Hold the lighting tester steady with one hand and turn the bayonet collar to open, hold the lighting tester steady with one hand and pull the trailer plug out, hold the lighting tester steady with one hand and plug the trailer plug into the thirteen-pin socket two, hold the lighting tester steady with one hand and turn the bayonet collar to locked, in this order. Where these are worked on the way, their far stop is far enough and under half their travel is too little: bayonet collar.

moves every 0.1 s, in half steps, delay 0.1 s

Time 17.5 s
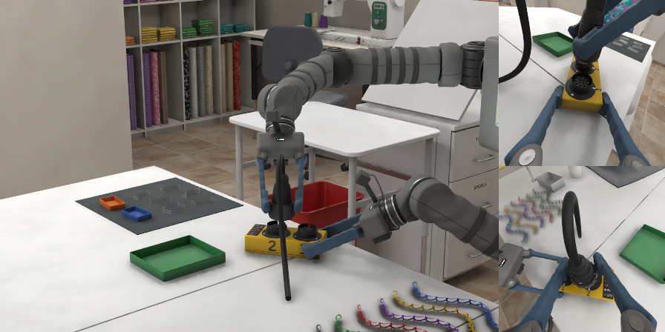C517 R513645641500568427400501501049e550593763 L528665643415547526529500596074e659669613

R488504502
hold
hold
R500500500
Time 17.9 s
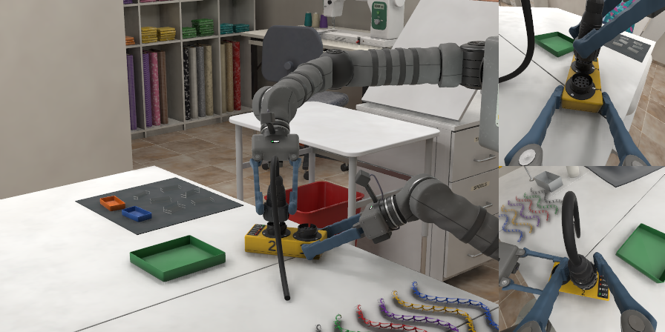C517 R510646641499568427400500502049e550595762 L528665643415547526529500596074e659669613

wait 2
R500506500
R500512500
R500518500
R500520500
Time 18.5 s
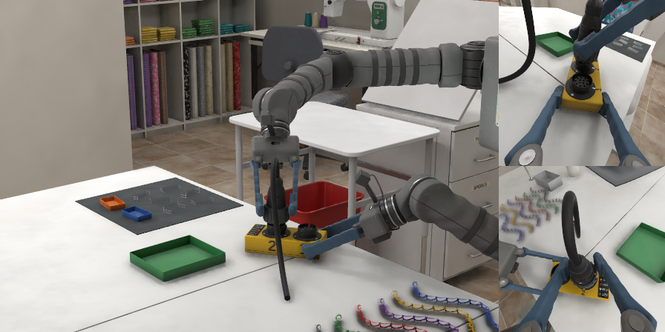C517 R511647641499568427400500502049e550595762 L528665643415547526529500596074e659669613

R500522500
R500524500
hold
hold
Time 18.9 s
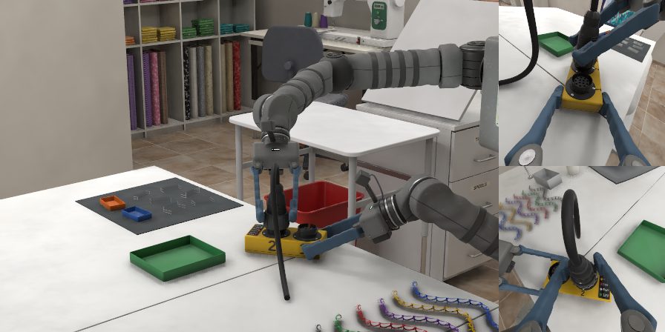C517 R511650641499568426400500502049e550597762 L528665643415547526529500596074e659669613

hold
hold
R498508502500500492500
R498516502499500482500
R498520504
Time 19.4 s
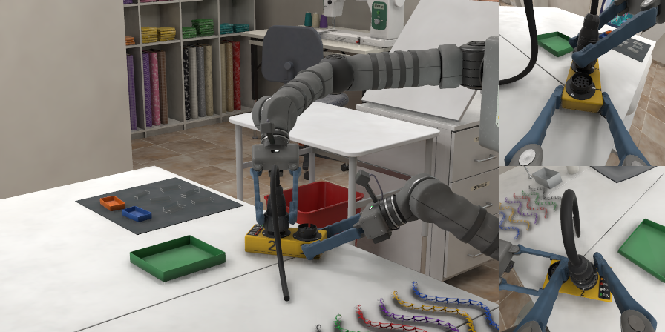C517 R511651641500568426400502502049e551598762 L528665643416547526529500596074e658669613

R500520502502500502500
R502520502503500522500
R502520504501500534500
R500520504501500522500
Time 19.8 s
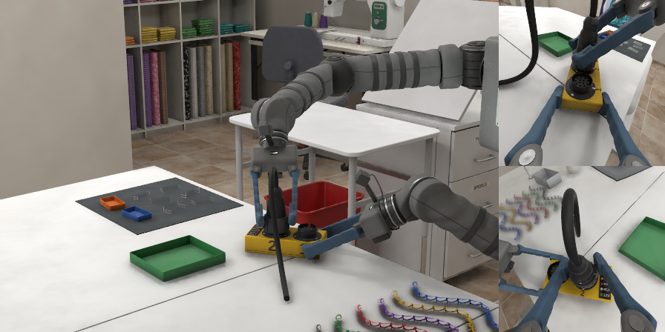C517 R511652641499568426400501502049e551599761 L528665643416547525529500596074e658669613

R498520504500500500500
R498520504501500480500
R496522502501500470500
R498522502501500480500
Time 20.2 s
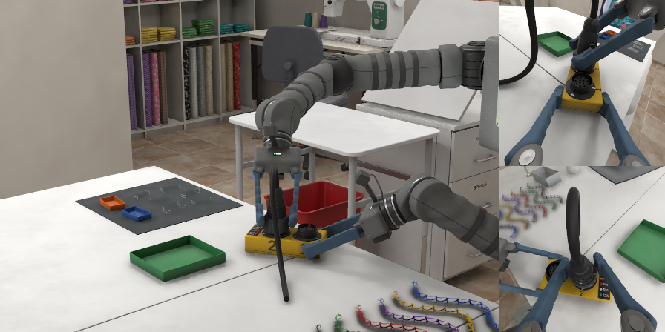C517 R510652641498567426400499502049e551598763 L528665643416547525529500596074e658669613

R500522502502500498500
R502520504503500516500
R502522504501500526500
hold
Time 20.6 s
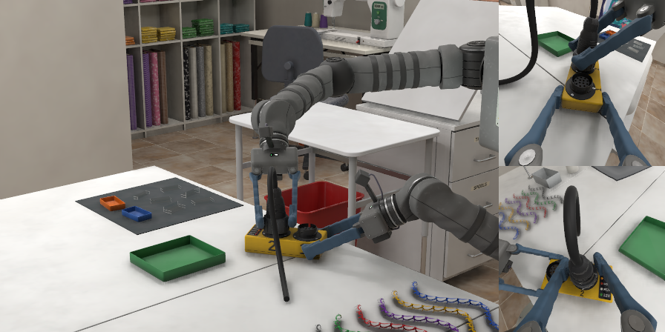C517 R510653641499567426400501502049e551600761 L528665643416547525529500596074e658669613

R500522504502500500500
R498522504503500482500 L500504500
R498522504503500474500
R498522504501500482500
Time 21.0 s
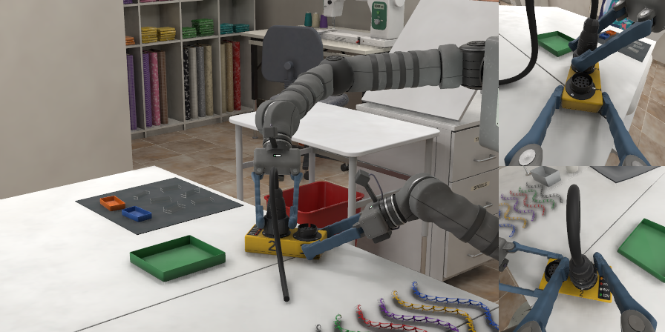C517 R510653641498568426400500502049e551599763 L528665643416547525529500596074e658669613

R500522504500500498500
R502524504500500512500
R502524504501500520500
R502524502
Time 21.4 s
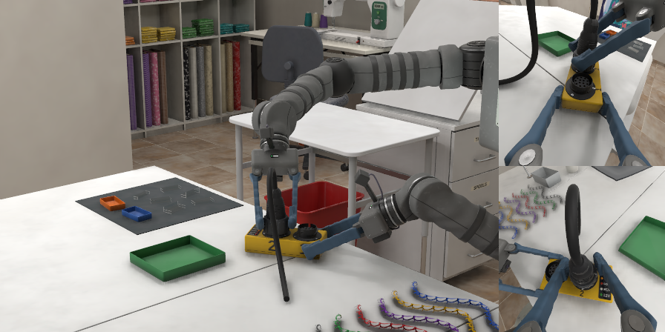C517 R510653641498567426400500502049e551600762 L528665643416548525529500596074e658669613

R500522502502500500500
R500522500502498490500
hold
hold
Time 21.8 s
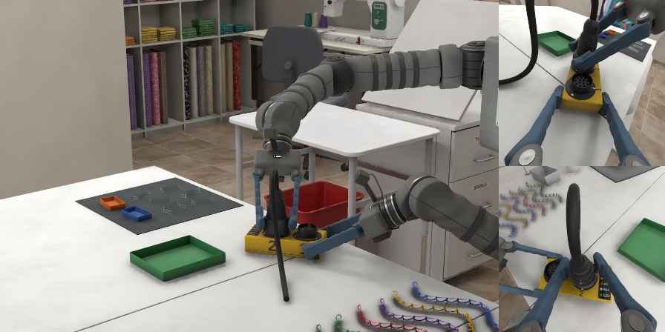C517 R511654641497568426400498502049e551599763 L528665643416548525529500596074e658669613

hold
hold
R498504500500508498500
R496508500500518498500
R494508500502532498500
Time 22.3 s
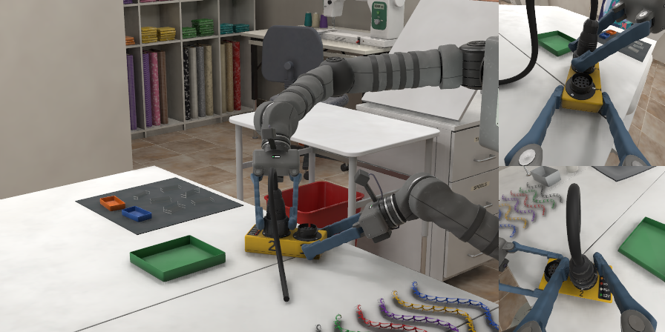C517 R510654641498567426400499502049e551599762 L528665643416548525529500596074e658669613

R492508502502540498500
R490508502502546498500
R492508502500548498500
R492508504500548500500
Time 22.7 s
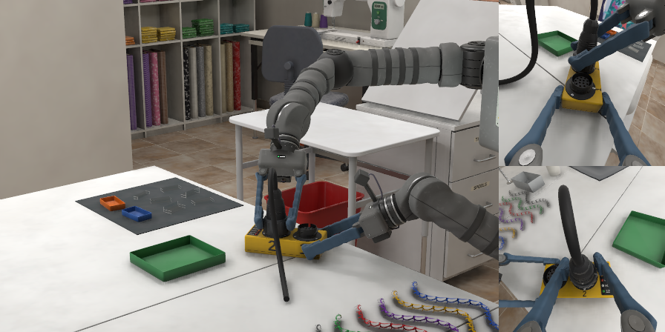C517 R509654641484568428403500522049e550594764 L528665643416548525529500596074e658669613

R492508504500548500500
R494510504500548500500
R494508504500548498500
R494508506500548498500e503496468
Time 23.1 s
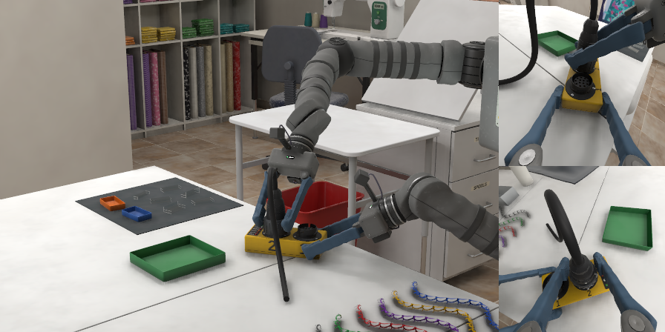C517 R508654642465568435412500548049e551587762 L528665643416548525529500596074e658669613

R494508506500548498500e503496462
R494508506500550500500e504496456
R494508506500550500500e506496450
R496508506500550500500e508494446
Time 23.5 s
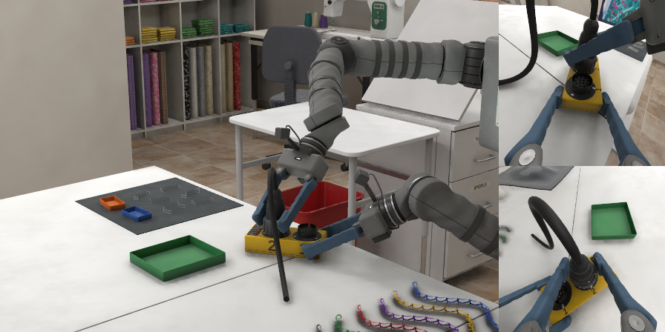C517 R506654643449568447428500570049e551586756 L528665643416548526529500596074e658669613

R496508506498548500500e510492442
R496508506498548500500
R498508506498548500500
R498508506500542500500
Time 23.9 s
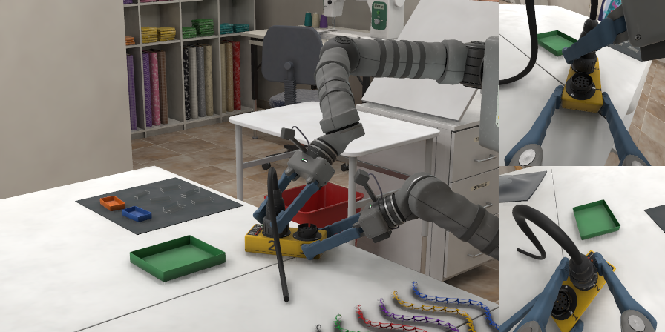C517 R505654644436568463450500586049e552584747 L528665643416548526529500596074e658669613

R500508504500532498517
hold
R502508500500510500500
hold
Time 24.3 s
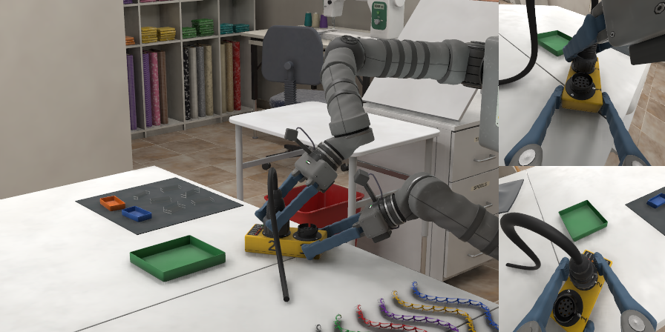C517 R505654645430568476467500595049e554583740 L528665643416548526529500596074e658669613

hold
hold
R500500500498498498500
R502502498500486498500
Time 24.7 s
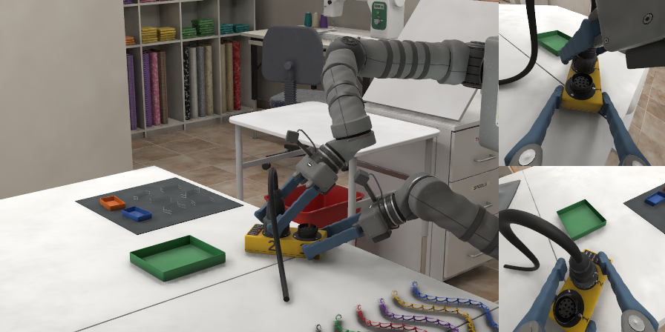C517 R505655645430568477469500595066e555583738 L528665643416548526529500596074e658669613

R504502496500470500500
R508502496500460500500
R508500496500454500500
R508500498500454500500
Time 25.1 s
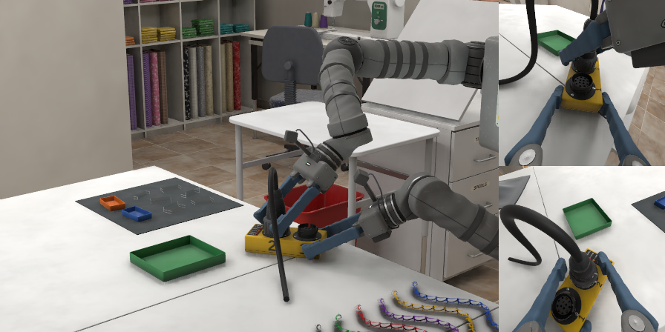C517 R506655644433568469458500591066e553584744 L528665643416548526529500596074e658668613

R508500498500456500500
R506500498500464500500
R504500498500476500500
hold
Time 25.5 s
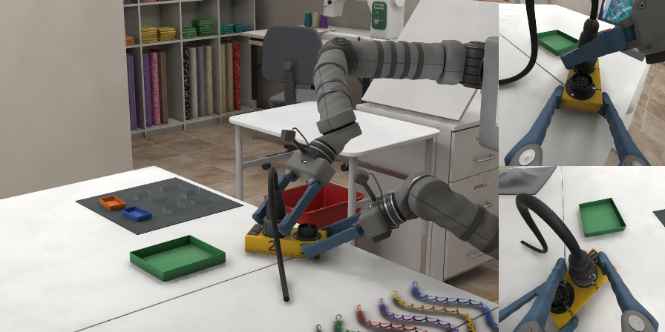C517 R507655644443568454437500578066e551586753 L529665643416549526529500596074e658668612

hold
R500500500
R500500500500498500460
R500500500500498500460
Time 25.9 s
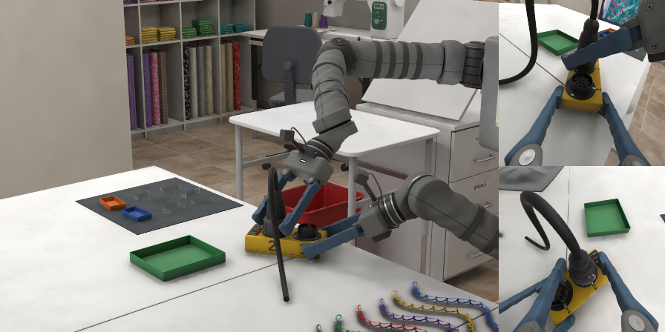C517 R507655644445568451433500574066e551587755 L529665643417549525529500596074e658668612

R500500500500500500460
hold
R500500500500500498460
R500500500500500500490
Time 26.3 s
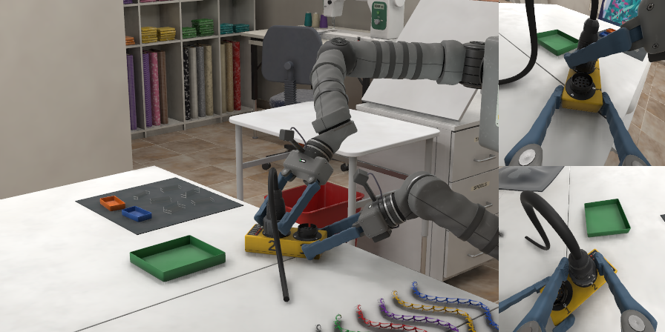C517 R507655644445568451433500574051e551587755 L529665643417549526529500596074e658668612

R500500500500500500490
R500500500500508500490
R500500502500518500500
R498500504500530500500e507488464
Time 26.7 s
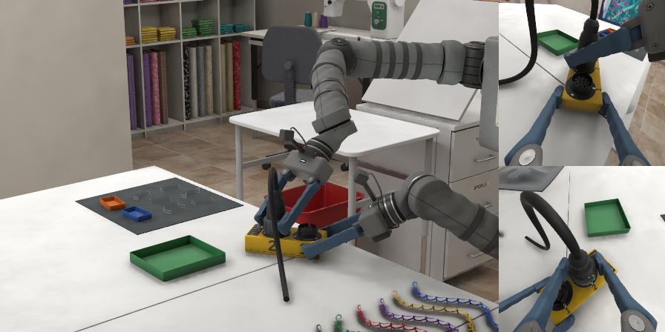C517 R507655644445568451433500574050e551587755 L529665643417549526529500596074e658668612

R498500504498540500500e508486452
R498500506498546498500e512484442
R498500506498548498500 L500504498
R500500506498542498500
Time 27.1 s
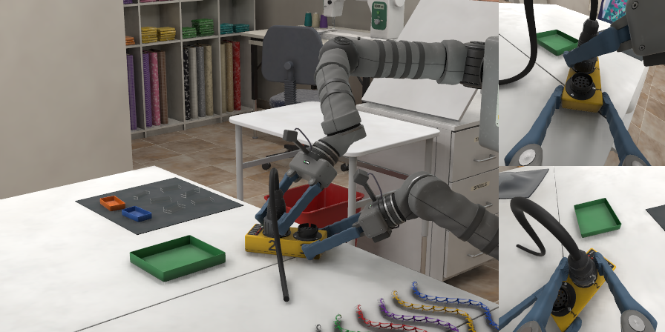C517 R507655644437568462447499585050e552585749 L529665643417549526530500595074e658668612

R500500504500532498500
R502500502500518498500
hold
R502500500
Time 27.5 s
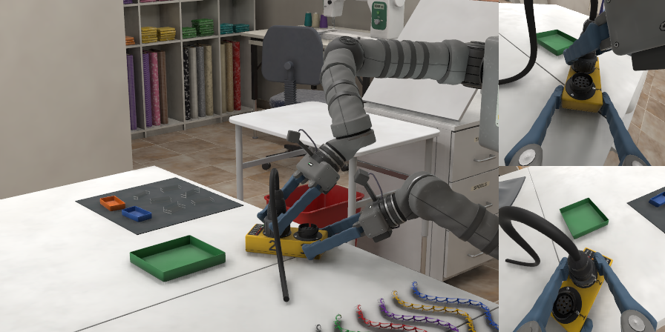C517 R506655645431568475466500594050e554584740 L529665643417549526529500596074e658668612

hold
hold
R502496500
R502494500
R502492500
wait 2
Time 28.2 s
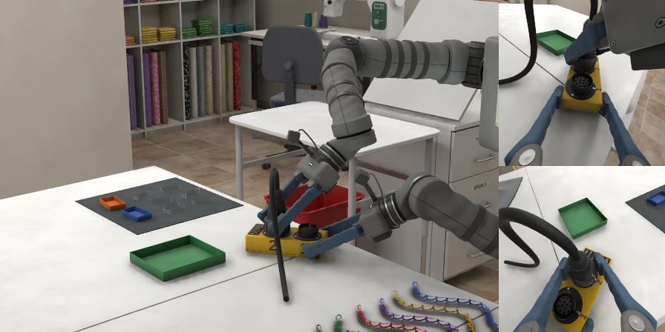C517 R506655645431568476467499594050e554583740 L529665643416548526530500596074e658668612

R500500500500500500500 L500500500500500500500
hold
hold
hold
R500500500 L500500500500500500500
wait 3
R500500500500500500521 L500500500500500500527
hold
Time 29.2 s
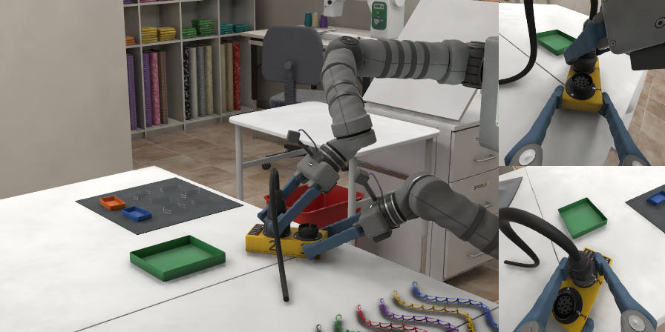C517 R506655645431568476467500594050e554583740 L529665643417549526529500596074e658668612

hold
hold
hold
hold
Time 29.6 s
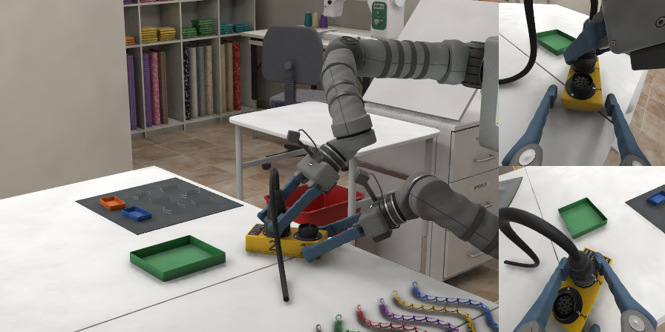C517 R506655645431568476467500594059e554583740 L529665643417549526529500596101e658668612

hold
R504492502 L504498498
R512480504 L512494496
R522462507 L526486491
R534448511 L542474486
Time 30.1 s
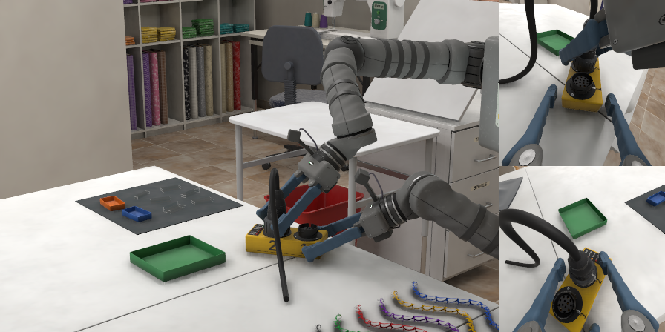C517 R507654645431568476467500594071e554583740 L529665643417549526529500596101e658668612

R549434518 L559458482
R563418524 L575442477
R575406527 L587428475
R579400529 L591420475
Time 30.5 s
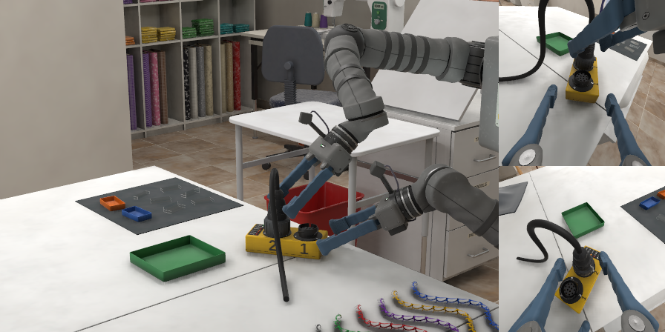C517 R514644648431568475466500594071e555575743 L538659640416549526529500596101e664667607

R575410527 L583426477
R561428522 L567438481
R541452517 L546458488
L524478493
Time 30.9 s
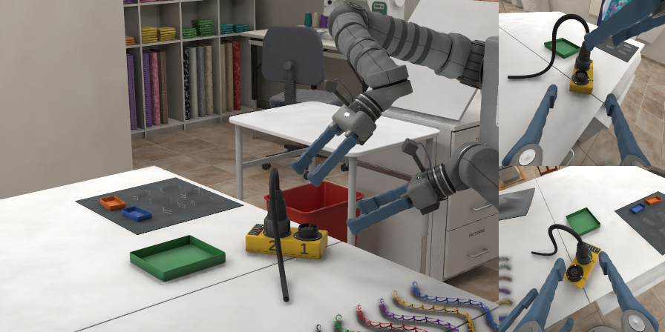C517 R526629652431568475466500594071e557563748 L552647636416549525529500596101e671663597

R508490504
hold
hold
hold
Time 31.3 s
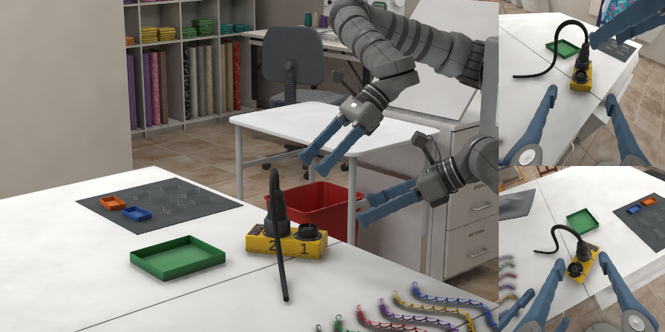C517 R529626653431568476467500594071e558561748 L555644635417549526529500596101e672662595

hold
hold
hold
hold
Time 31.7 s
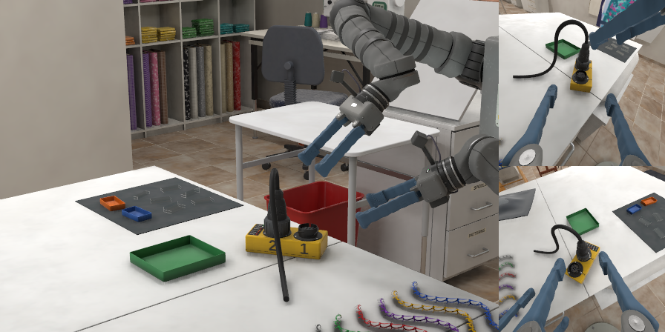C517 R529626653431568476467500594071e558561748 L555644635417549526529500596101e672662595

hold
hold
hold
